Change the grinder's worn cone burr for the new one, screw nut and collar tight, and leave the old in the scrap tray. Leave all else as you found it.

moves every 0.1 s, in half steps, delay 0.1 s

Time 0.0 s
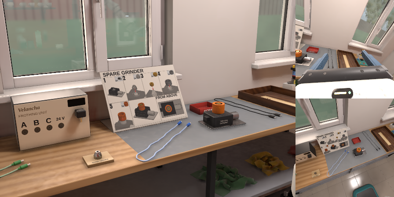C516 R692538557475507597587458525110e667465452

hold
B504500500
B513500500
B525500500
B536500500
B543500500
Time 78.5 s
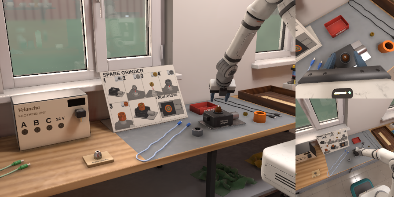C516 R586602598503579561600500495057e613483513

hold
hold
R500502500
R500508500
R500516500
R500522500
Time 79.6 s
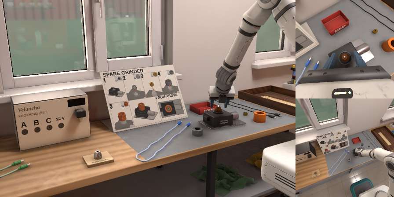C516 R585611598503579561600500495057e610487518

R500512500
R500504500
hold
hold
R500500500500500500464
hold
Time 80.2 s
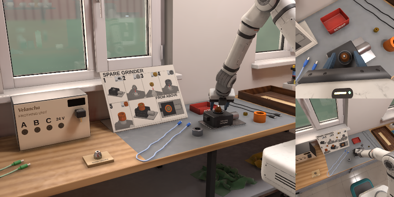C516 R586613598503579561600500495057e609489519

hold
hold
hold
hold
hold
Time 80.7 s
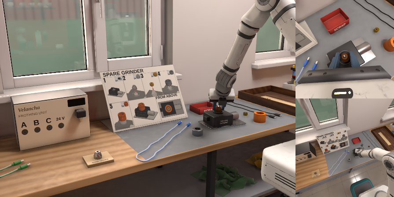C516 R585614598503579561600500495031e609489519

hold
R500498500
R500496500
R500490500
R500480500
R500472500
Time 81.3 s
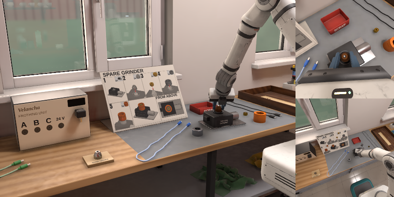C516 R585612598503579561600500495031e610488518

R500464500
R500458500
R500460500
R500466500
R500478500
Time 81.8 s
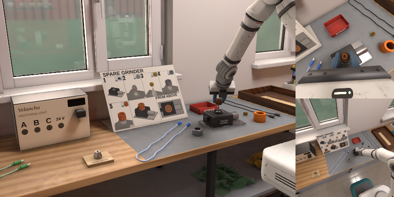C516 R586603598503579561600500495031e613483513

R500484500
hold
hold
hold
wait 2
R499498504
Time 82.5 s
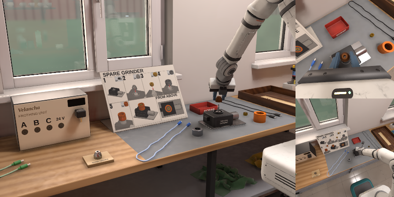C516 R585601598503579561600500495031e613482512

R499496512500502500500
R496494528
R492494545
R489496565503502500500
R487500581503504500500
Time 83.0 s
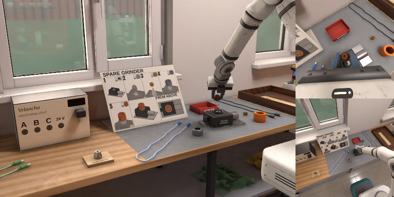C516 R584600607504579561600500494031e612485517

R484504594503504500500
R482512600504504501500
R481520602
R481526602504502501500
R484528597503502500500
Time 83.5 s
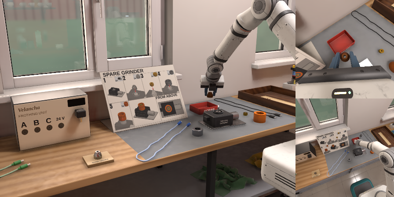C516 R580604631506578563600500490031e608499531

R485528590503502500500
R487524574504502501500
R490520558
R494512536503502500500
R495506522
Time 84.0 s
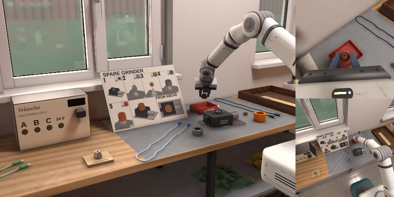C516 R577610649507577564599500489031e606514541

hold
hold
hold
R502504504
R504516508
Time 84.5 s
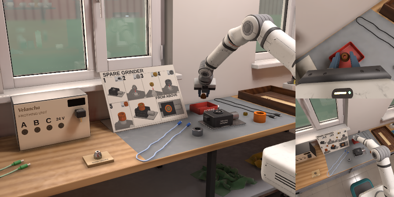C516 R577611650508576564599500488031e605515542

R506532512500502500500
R504544514
R504556514500502500500
R504560514
R502554507
